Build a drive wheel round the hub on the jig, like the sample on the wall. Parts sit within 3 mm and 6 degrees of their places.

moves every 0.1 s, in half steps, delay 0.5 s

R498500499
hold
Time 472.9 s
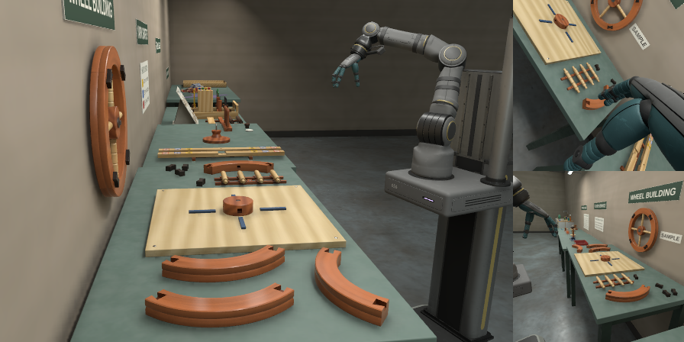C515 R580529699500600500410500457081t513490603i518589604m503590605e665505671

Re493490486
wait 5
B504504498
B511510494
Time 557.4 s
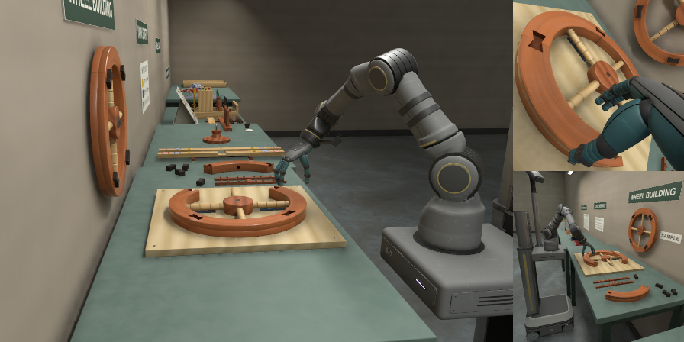C515 R523589575500600500405500467068t513499605i517579606m503580606e572509521

R500500503 B501475500
B501465499
B501456499
B501448499
B502441499
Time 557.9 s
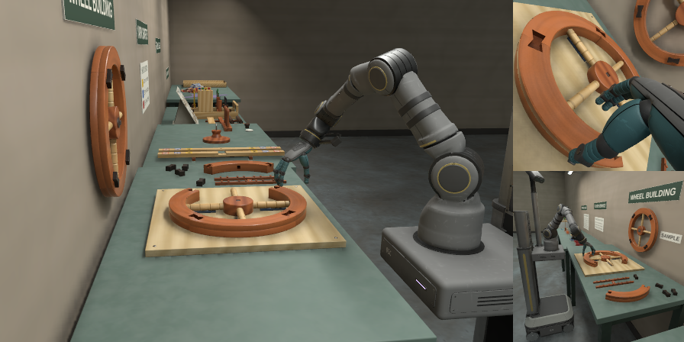C515 R523589576500600500405500467068t513499605i517579606m503580606e572509521

B502435499
B502430499
B501428499
B502427499
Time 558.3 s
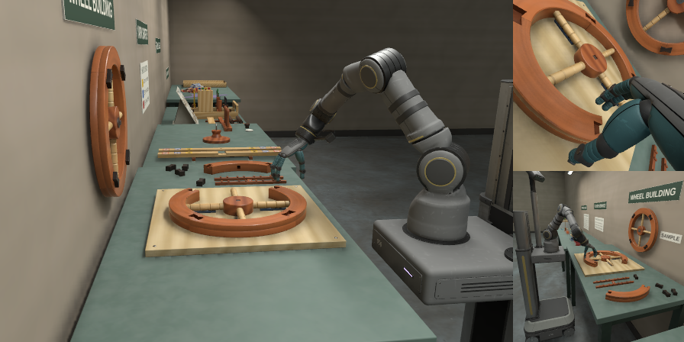C515 R521589591500600500405500468068t513499605i517579606m503580606e569509534

B502427499
B502429499
B501433499
B501438499
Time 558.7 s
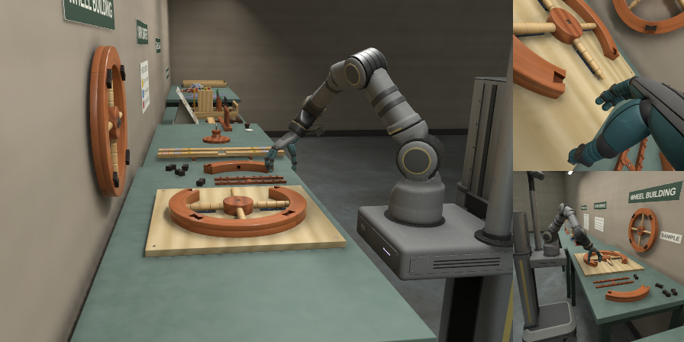C515 R517589618500600500405500468068t513499605i517579606m503580606e565509559

B501444499
B502452499
B501461499
B501471500
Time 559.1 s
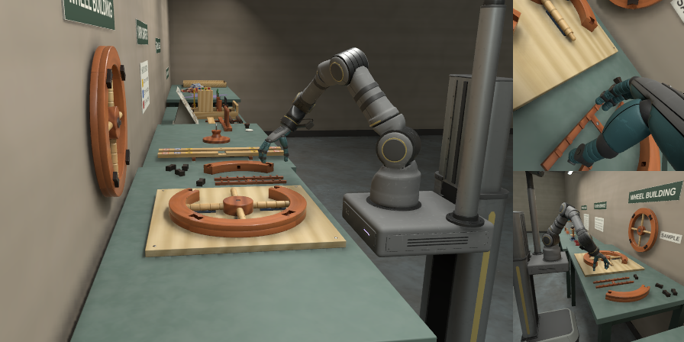C515 R512589647500600499405500468068t513499605i517579606m503580606e560509589

B500481500
B500491500
hold
hold
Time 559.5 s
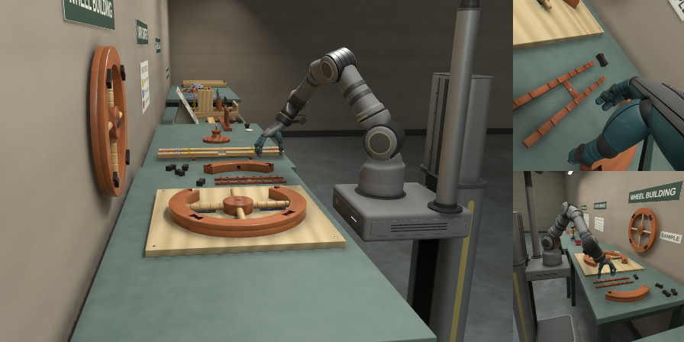C515 R509589669500600499405500468068t513499605i517579606m503580606e557509612

hold
hold
R486498509500524500500
R474498517500548500500
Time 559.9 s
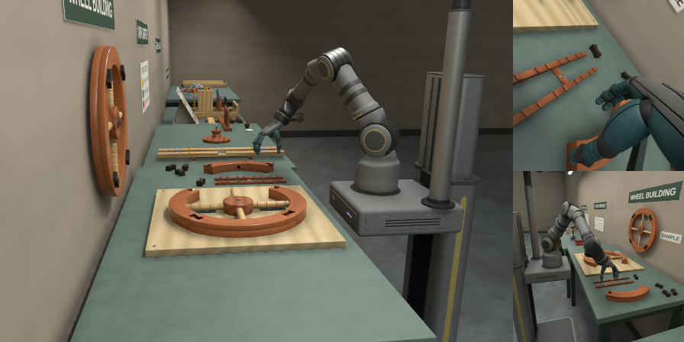C515 R508589676500600499405500468068t513499605i517579606m503580606e555509621

R465498525500568500500
R464500529500574500500
R462498531500576500500
R462500528500578500500
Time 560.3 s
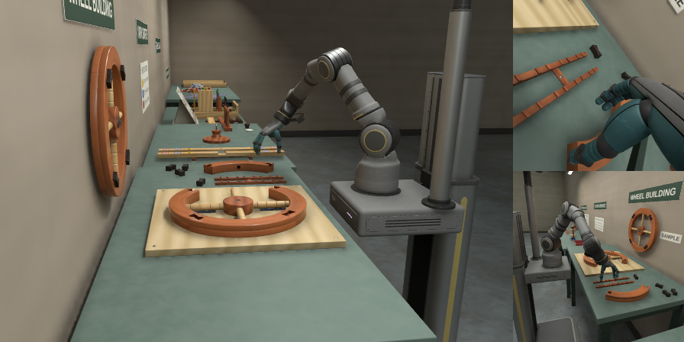C515 R508589676500600500405500469068t513499605i517579606m503580606e555509621

R462498528500578500500
R462500528502576501500
R462500528503576500500e456520459
R461502527503576500500
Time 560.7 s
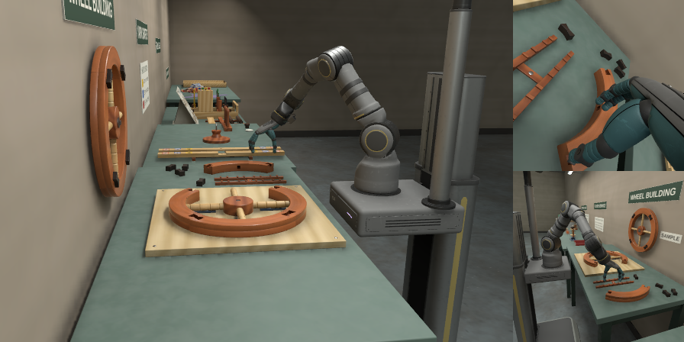C515 R502589680500600499400500504068t513499605i517579606m503580606e555508618

R461504527501576498500
R461506527500578500500
R462510528502578501500
R464516527502578501500
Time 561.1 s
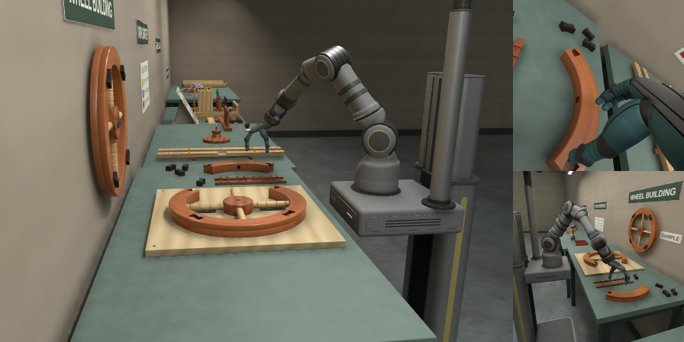C515 R496589685500600499411500546068t513499605i517579606m503580606e552508613

R467524522502576501500
R473532519502576501500
R482542511502568501500
R491544508502556501500
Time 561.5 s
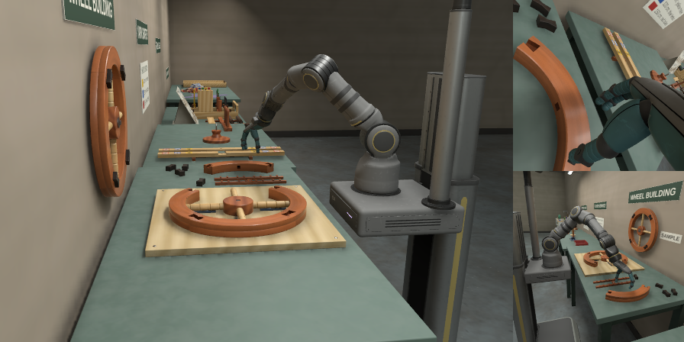C515 R490590689501600499439501579068t513499605i517579606m503580606e542514605

R496534502500536500500
R499520502500520500500
hold
hold
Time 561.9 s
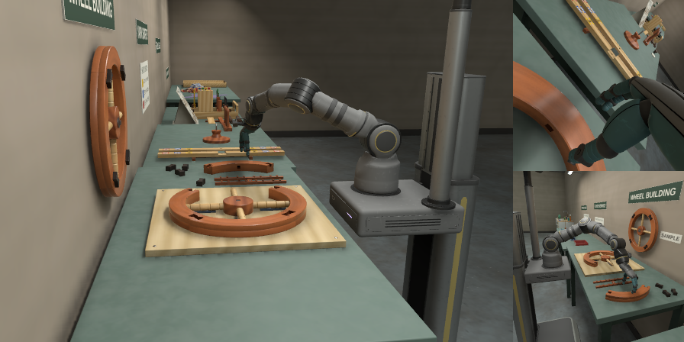C515 R485594693500600500478500598068t513499605i517579606m503580606e530531599

hold
R500498500
hold
hold
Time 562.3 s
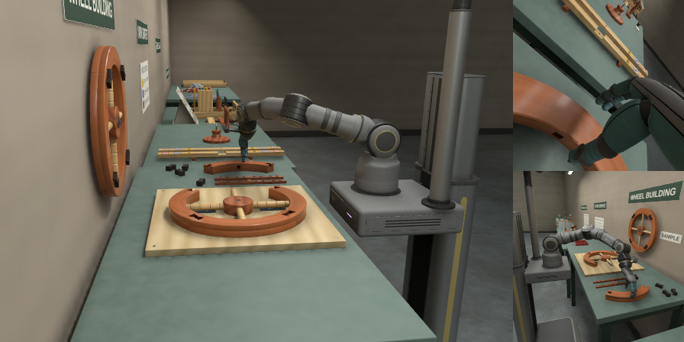C515 R484599693500600500499500600068t513499605i517579606m503580606e525541599

R500496500
hold
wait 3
R503520500t500505500i500496500m500495500e495514496
R503536500t500511500i500491500m500490500
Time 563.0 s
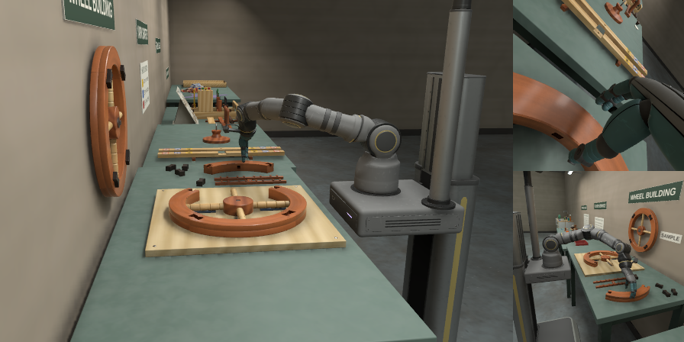C515 R484599693500600500499500600068t513499605i517579606m503580606e525542599

R503542500t500511500i501490500m500489500
R500530500t500511500i501490500m500488500
R500516500t500510500i500490500m500489500
Rt500498500i500495500m500494500
Rt500499499i500499499m500499499
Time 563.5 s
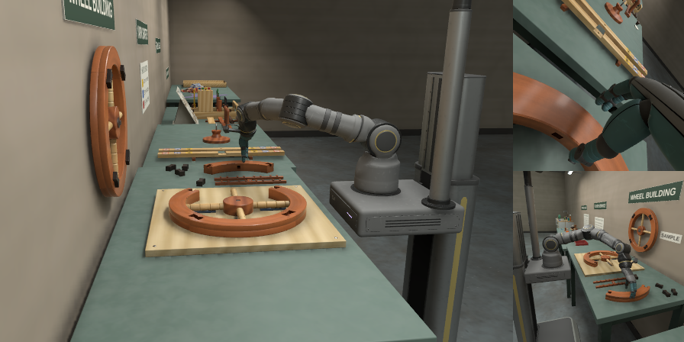C515 R485600693500600500499500600063t513501605i517577606m503577606e525542599

Rt501513498i500492498m501495498
Rt502529494i499484496m501492497
Rt503537489i499479494m501489496
hold
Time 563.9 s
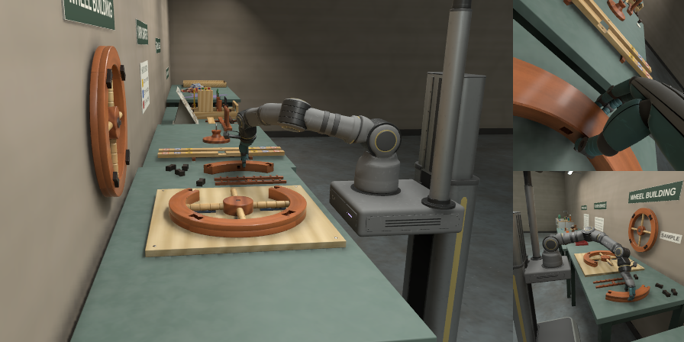C515 R485605693500600500499500600041t513511605i518565606m503565606e524545599

Rt503536489i499477494m500486497
Rt503535489
Rm500486496
hold
hold
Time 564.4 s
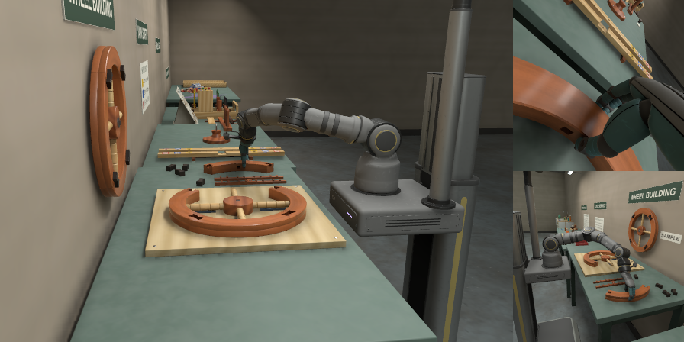C515 R485605693500600500499500600039t513512604i518563605m504564605e524545599

Rt503533490i500479494m501488496
Rt503532490
R500502500t503532491i501480495
Rt502531491m500489497
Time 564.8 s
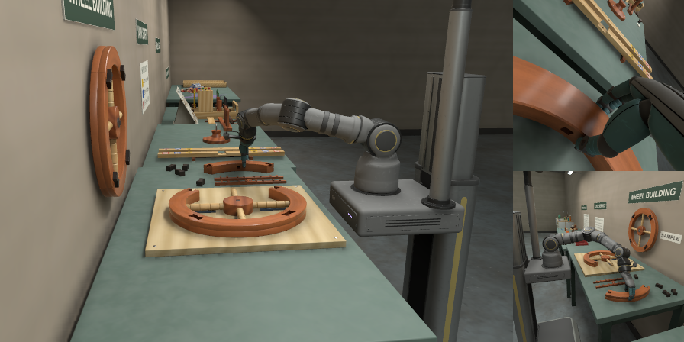C515 R485605693500600500499500600039t513512605i517563605m503563605e524545599

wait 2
R500476500
R501446498500498500500
R499410486
R501392466t502530492i499481495
R498398426e520456432
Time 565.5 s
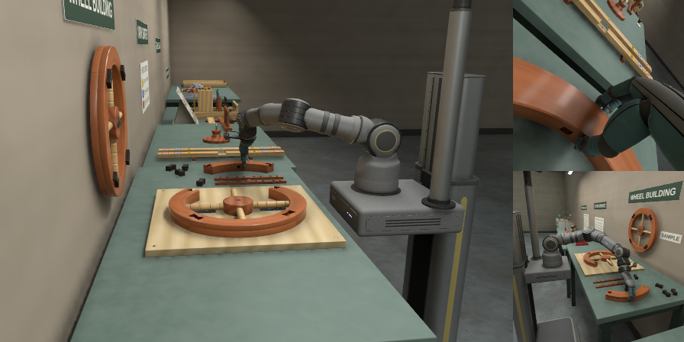C515 R485605693500600500499500600039t513512604i519563605m503563605e524545599

R497420388t503529492i499482495
R496448359
R497472343
R498486339t502530492
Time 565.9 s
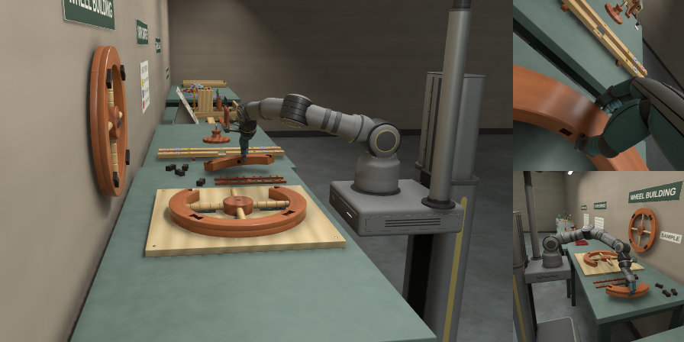C515 R485596692500600500498500600039t512512604i519563605m503563606e525541598

R496496337e553506379
R496498337e558516386
R496500337498498499500
R498500339
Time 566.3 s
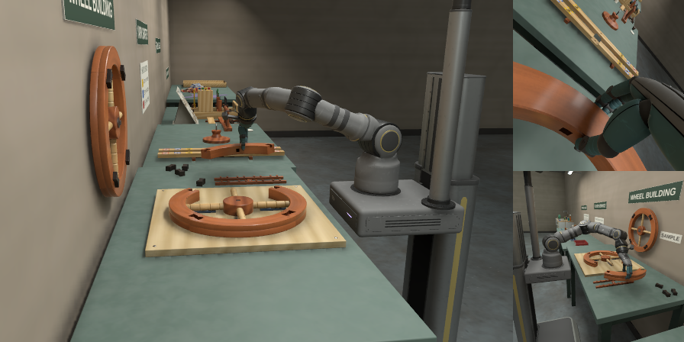C515 R484584675500600501498499600039t513512604i519563605m503563606e529535585

R498504339
R497516343e567530423
R497532351e559538435
R498558387
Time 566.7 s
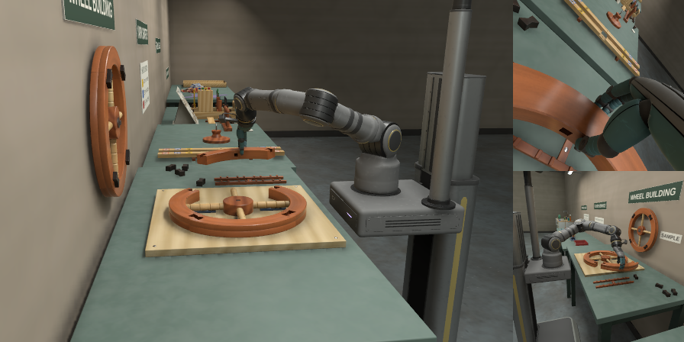C515 R484583648500600501498499600039t513512605i519563605m503563606e537534564

R498580426
R498584466
R498574487
R500546497
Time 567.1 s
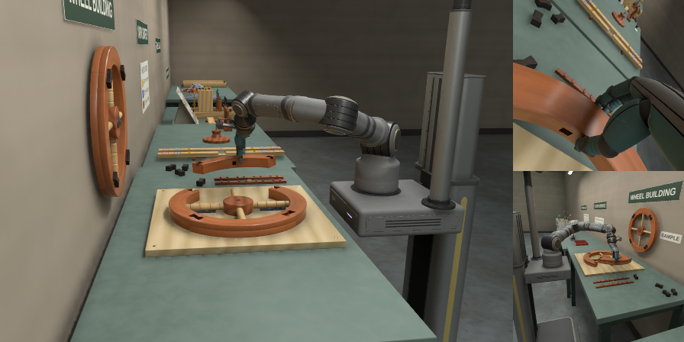C515 R483584622500600500497500600039t513512605i519563605m503563606e548538550

R502522501500500500500
hold
hold
R499502502
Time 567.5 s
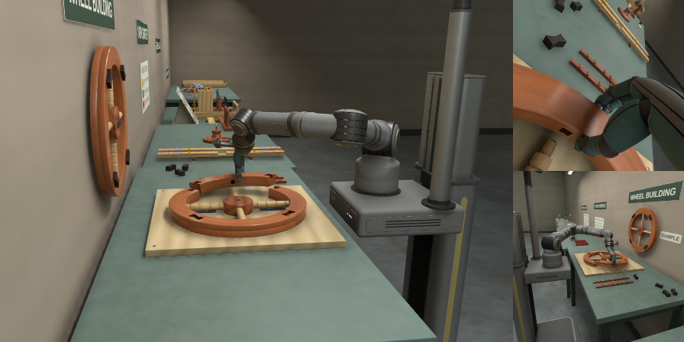C515 R483597610500600500497500600039t513512604i519563605m503563606e554544543

hold
hold
R498502499500502500500t504530492i498482495
R500502494
R501502490
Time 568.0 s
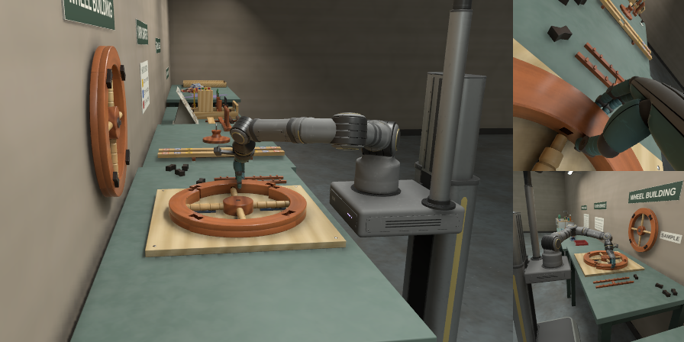C515 R483601609500600501497499600039t513512604i519563605m503563606e554546543

R501502487
R502502486t504531491i500480495
R500502484t503532491
R500502484t502533490i500479494m501488496
R500502484
R500502484
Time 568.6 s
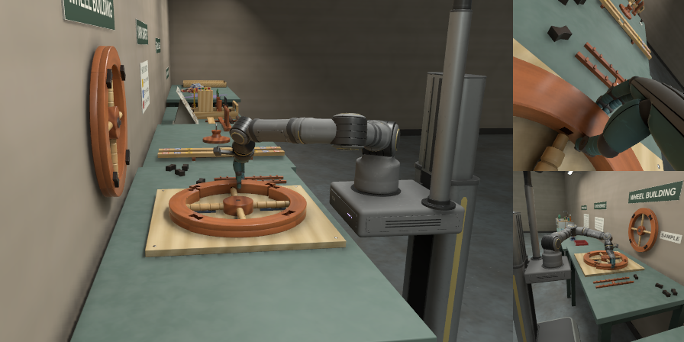C515 R483601609500600501498499600039t513512604i517563605m503563606e554547543

R501502487
hold
hold
Rt501532491
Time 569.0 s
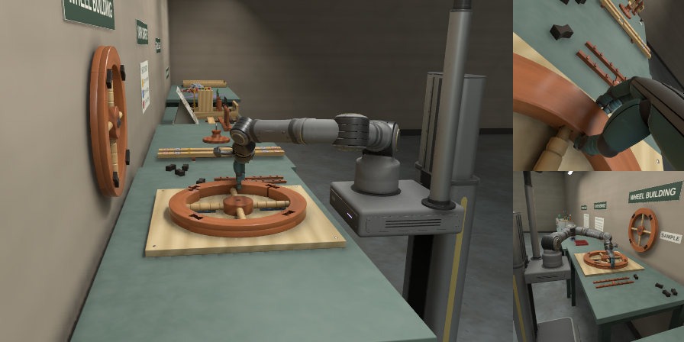C515 R484601606500600501498499600039t514512604i518563605m503563606e555547542

hold
hold
hold
R502502501498498499500
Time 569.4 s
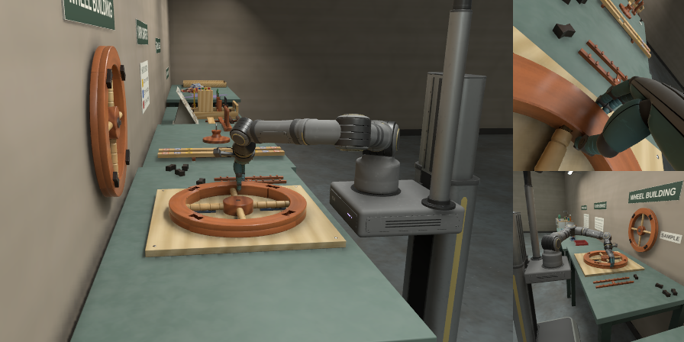C515 R484601604500600501498499600039t514512604i518563605m504563605e556547541

R503502500498496499500t501531492i499480495
hold
R500502500500500500500
R499502502500504500500
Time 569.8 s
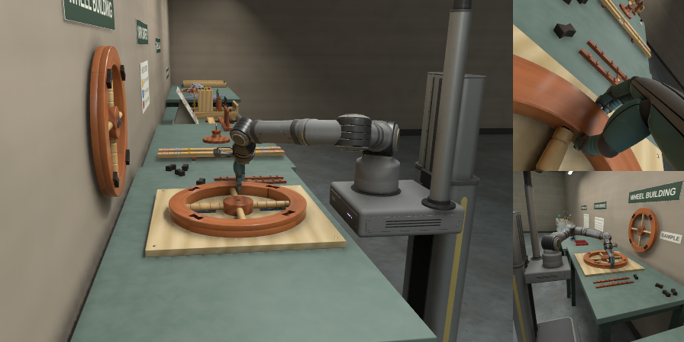C515 R484601604500600501498499600039t514512604i518563605m504563605e556547541

Rt501532491m500489497
R499502502500504500500
hold
hold
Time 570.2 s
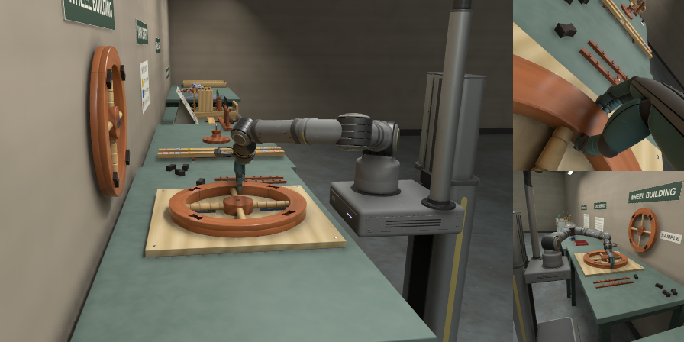C515 R484601604500600500497500600039t514512605i518563605m504563605e556547541

hold
R500504503t501517497i500490498m500494499
R500506503500498500500t501500500i500499500m500499500
Rt500499500i500501500m500501500
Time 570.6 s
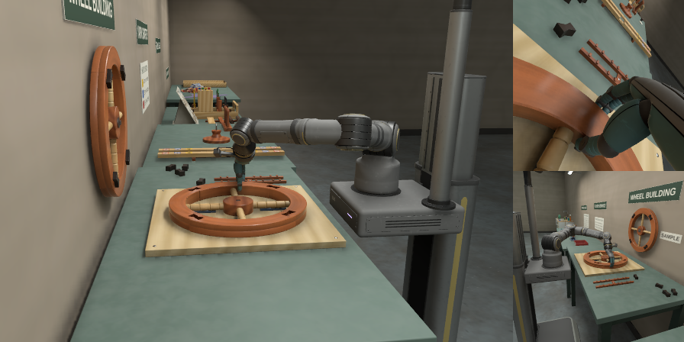C515 R484601604500600500498500600039t513512604i518563605m504563605e556547541

Rt500499500i500502500m500502500
Rt500499500i500502500m500503500
R499496502t500498500i500503500m500503500
R499476502t500494500i500508500m500508500e500498500
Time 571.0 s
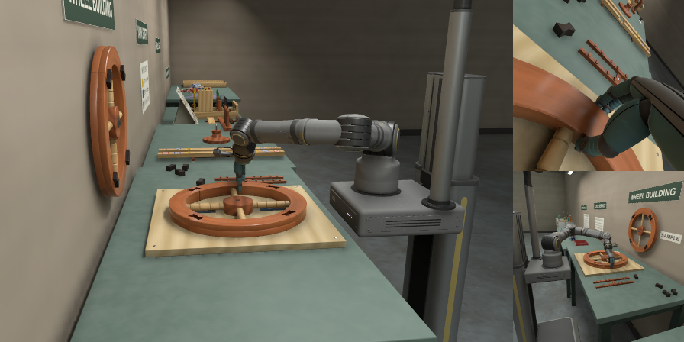C515 R484601604500600501499499600039t512512604i518563605m504563606e556547541

R495452506t500491500i500512500m500512500
R479436524498504499500t500493500m500509500
R456436547498508499500t500497500
R430450574500510500500
